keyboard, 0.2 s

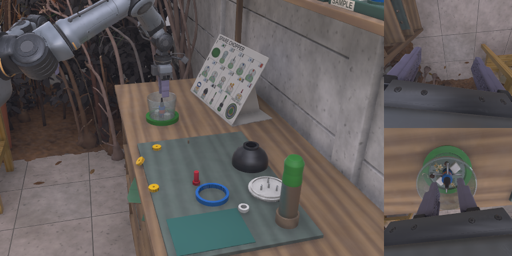R -112 598 1518, 0 100 0, 31 0 -95, 34. L -649 576 1714, 0 100 0, -100 0 3, 94. Base. Camera 716, 0 45 89, 100 0 0

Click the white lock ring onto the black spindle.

R> d11 r10 s24 z6
